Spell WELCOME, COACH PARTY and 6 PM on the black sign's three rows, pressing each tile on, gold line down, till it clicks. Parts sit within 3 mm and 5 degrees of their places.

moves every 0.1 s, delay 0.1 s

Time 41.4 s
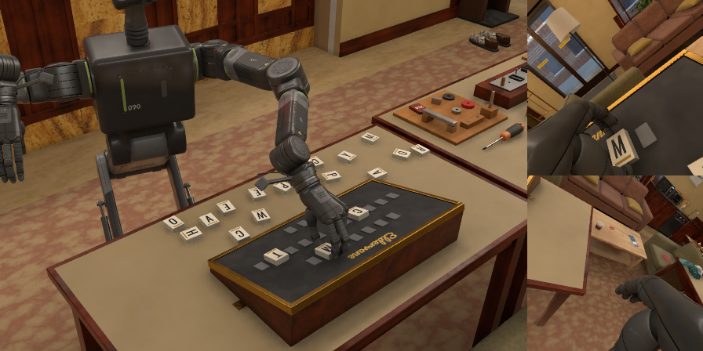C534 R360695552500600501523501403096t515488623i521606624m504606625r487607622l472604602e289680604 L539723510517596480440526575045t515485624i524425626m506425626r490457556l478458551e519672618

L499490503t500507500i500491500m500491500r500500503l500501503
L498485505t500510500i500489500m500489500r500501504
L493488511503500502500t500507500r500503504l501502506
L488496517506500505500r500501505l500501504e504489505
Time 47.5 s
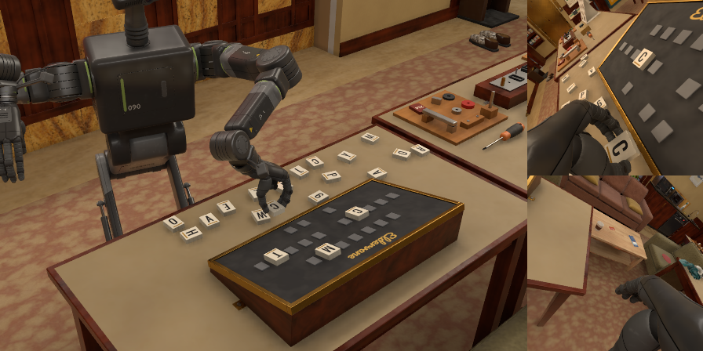C534 R360695552500600501523501403096t515488623i521606624m504606625r487607622l472604602e289680604 L512727557505600495418501443031t515479624i524433625m507434626r490460559l479460553e514663617

L554488517497499497500
L555488516496499497500
L554489516496499497500r499499499l500499500
L555490516497499497500
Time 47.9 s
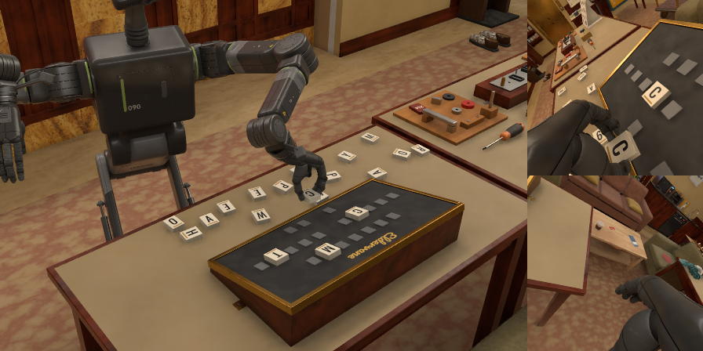C534 R360695552500600501523501403096t515488623i521606624m504606625r487607622l472604602e289680604 L534722563508599490419501442030t515479624i524434626m507434626r490459557l478459551e525659628

L555492516497499497500
L556494515496499497500r500498499
L556496515496500497500
L555499514497500497500
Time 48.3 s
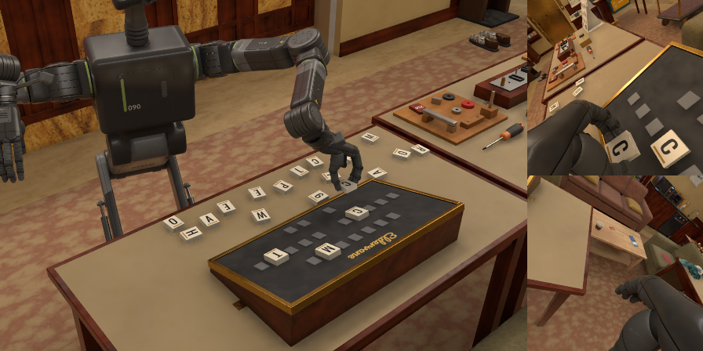C534 R360695552500600501523501403096t515488623i521606624m504606625r487607622l472604602e289680604 L557719569512598486420501441030t515479624i524434626m507434626r490458556l478458551e533660639

L552504513497499497500e509506513
L548510510497499497500
L537512506497499498500
L521514503
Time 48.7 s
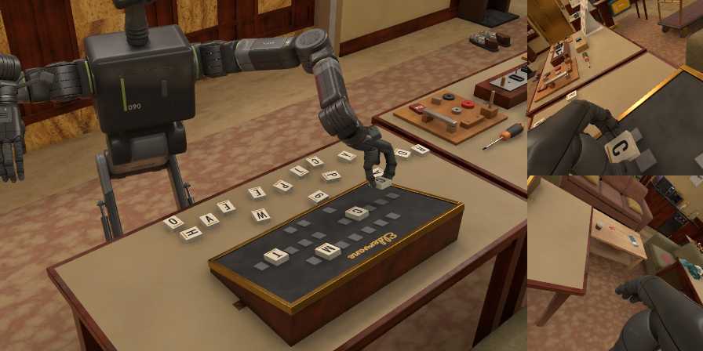C534 R361695552500600501523501403096t515488623i521606624m504606625r487607622l472604602e289680604 L579720574516597482420502440030t515479624i524434626m507434626r490457556l478458551e537663644

L509509500499500499500
L502504500
hold
hold
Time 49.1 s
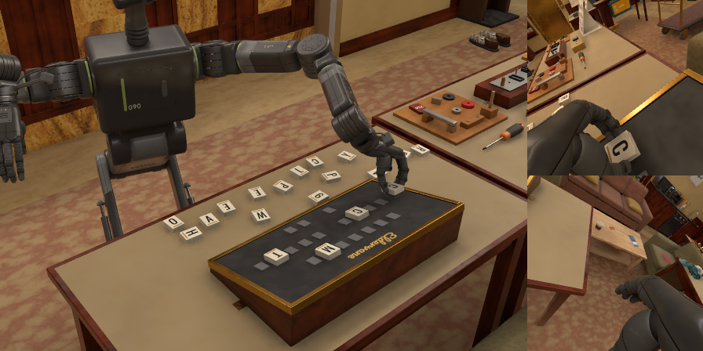C534 R361695552499600501523501403096t515488623i521606624m504606625r487607622l472604602e289680604 L585725574517597480420502440030t515479624i524434626m507434626r490457556l478458551e538667644

hold
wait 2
L499499500
L498499500
hold
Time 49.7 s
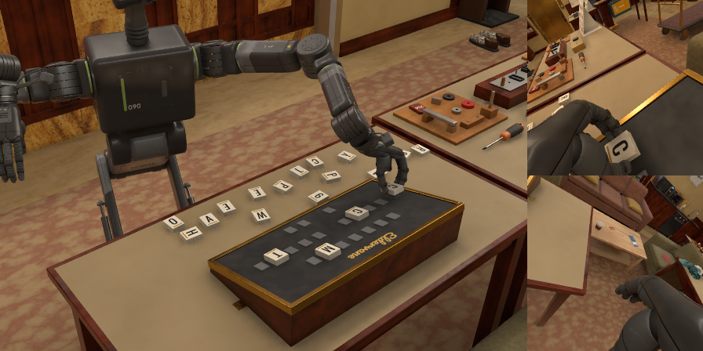C534 R361695552500600501523501403096t515488623i521606624m504606625r487607622l472604602e289680604 L585725574517597480420502440030t515479624i524434626m507434626r490457556l478458551e538667644

hold
hold
L501503500
L501508500499499500500
L501509500
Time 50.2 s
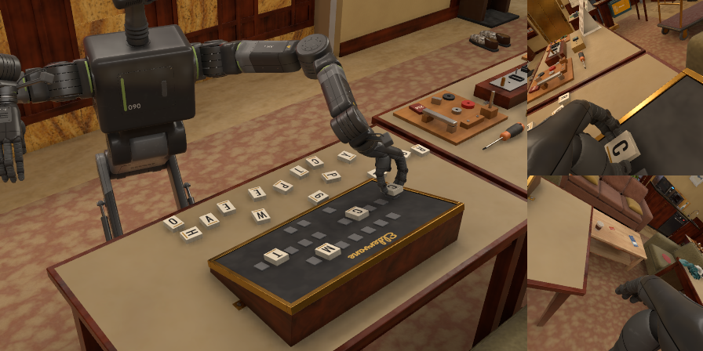C534 R360695552500600501523501403096t515488623i521606624m504606625r487607622l472604602e289680604 L585725574517597480420502440030t515479624i524434626m507434626r490457556l478458551e538667644

L501507500500499500500
L501505499
L501504499
L500503500t503475493i498512496
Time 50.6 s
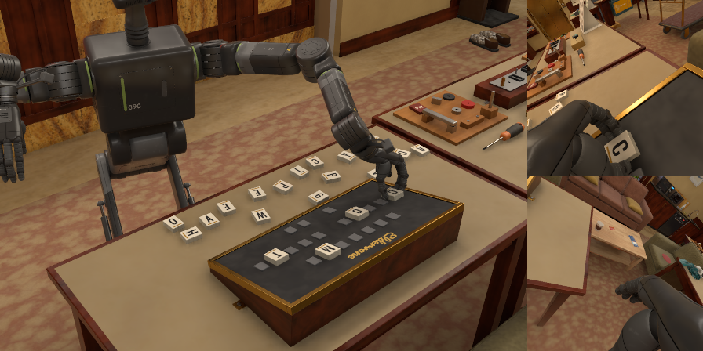C534 R361695552499600501523501403096t515488623i521606624m504606625r487607622l472604602e289680604 L585729573517597480421502439030t515479624i524434626m507434625r490457556l478458551e538669642

hold
hold
hold
L500500501t501488498i499506499m499506498
L500499501t500501500i500501500m500501500
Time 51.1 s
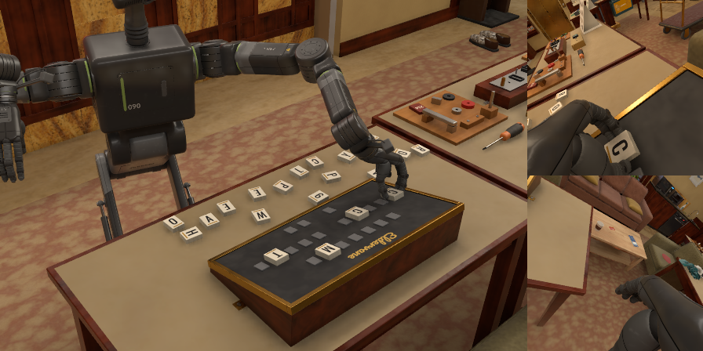C534 R360695553500600501523501403096t515488623i521606624m504606625r487607622l472604602e289680604 L585729573517596480421502439030t515479624i524433625m507434626r490457556l478458551e538669642

L500498501i500499500m500499500
Lt500501500i500499500m500499500
Lt500501500i500498500m500498500
L500497501t500502500i500498500m500498500
L499491503t500507500i500490500m500489500r500502504l501502502
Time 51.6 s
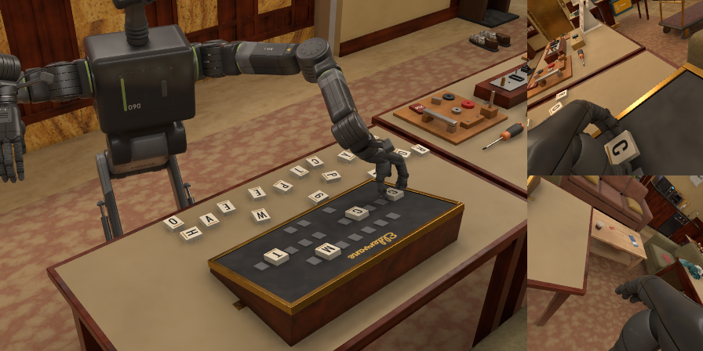C534 R360695552500600501523501403096t515488623i521606624m504606625r487607622l472604602e289680604 L585729573517597480421501439036t515482624i524431626m507431626r490457556l478458551e538669643

L496485503499500501500t500512500i500486500m500485500r500501503l500501503
L489485498497501503500t500512500i499485500m500485499r500502507l500502505e500490504
L483490491495501506500t500507500r500501504
L480496486494501508500t500502500r500500504
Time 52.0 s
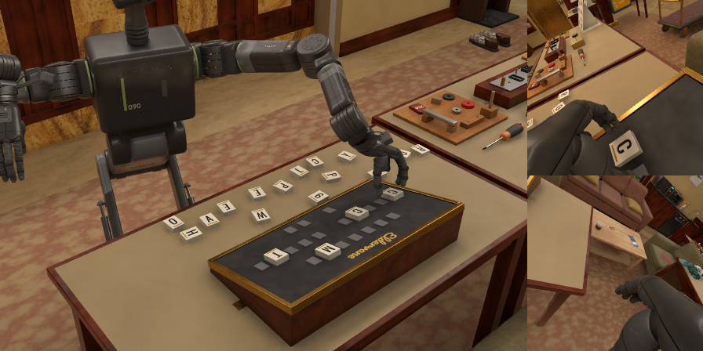C534 R361695552499600500523501403096t515488623i521606624m504606625r487607622l472604602e289680604 L582724572514596478421498439064t515494624i524415626m507415625r490459561l478460555e538666644

L482502486494501508500r500500502l501500502
L489507490496501505500r500500502
L497511495r500500502l500500502
L502517497l500500502
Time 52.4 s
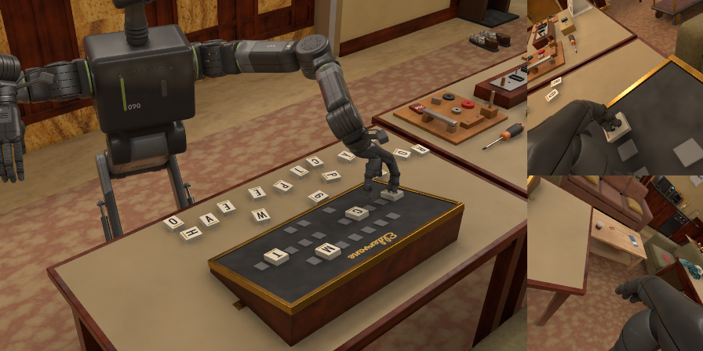C534 R360695552500600501523501403096t515488623i521606624m504606625r487607622l472604602e289680604 L576725567506596471421487440067t515494624i523412626m507412625r490459564l479461558e538667643

L504524496r500501501
L504525496r500501501
Lm499499501
Lm499499502
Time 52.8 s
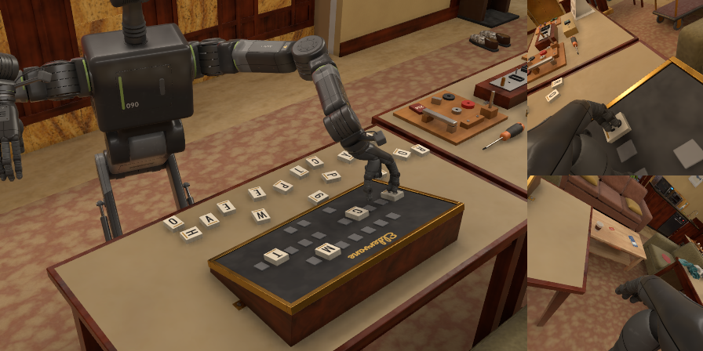C534 R359695553500600500523500403096t515488623i521606624m504606625r487607622l472604602e289680604 L577725567510595472421490440066t515494624i523413625m507413624r490460566l478461560e537668641

hold
Li501499501
L501516498499502506500
L499502501i502499501m500498503e504494509
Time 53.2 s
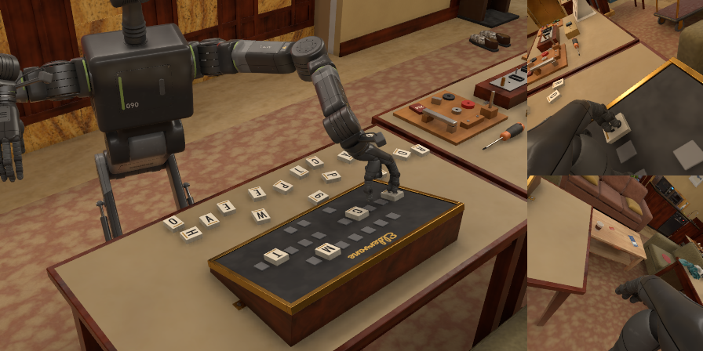C534 R360695553500600500523500403096t515488623i521606624m504606625r487607622l472604602e289679603 L577725567511596473421492439066t515494624i523413625m506414624r490460566l478461560e536668640

L501492509499505505500
L507485521501511502500m500499502
L515483537503518498500
L522489550504524496500i499500500m500501499
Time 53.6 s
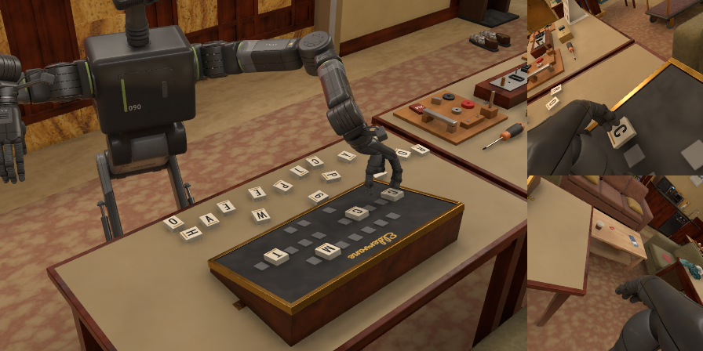C534 R361695552499600501523501403096t515488623i521606624m504606625r487607622l472604602e289680604 L579722572506596474415491447068t515494624i525412626m506411627r490460566l478461560e539665647

L527498557505528495500m500501498
L531502558506529495500
L532504555507529495500
L531505555507529496500
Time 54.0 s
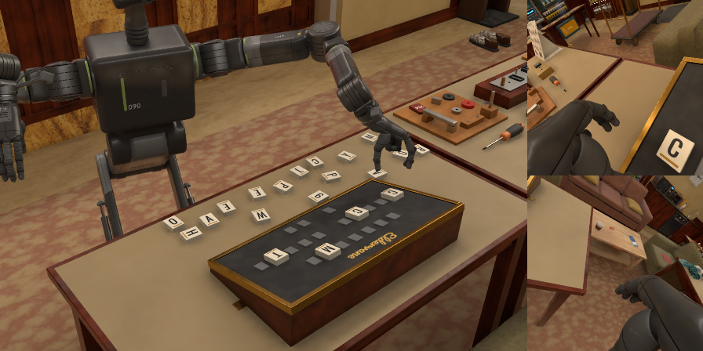C534 R360695553500600500523501403096t515488623i521606624m504606625r487607622l472604602e289680604 L590721595504598480401500483067t515494624i524412626m506412625r490460566l478461560e547668675

L530507555507529496500
L530507555506529496500
L530509555506530497500
L531510554506530498500
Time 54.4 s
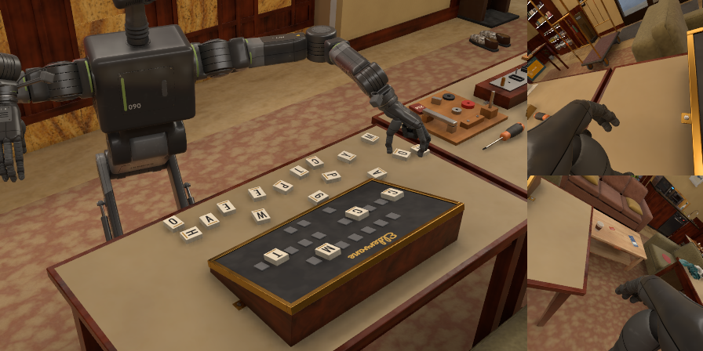C534 R361695553500600500523501403096t515488623i521606624m504606625r487607622l472604602e289680604 L602724617502599487403505525067t515494624i524412626m506412625r490460566l478461560e546680700

L531512554506530498500
L531513553506530498500
L529515550506529499500e495510508
L526518546506527499500
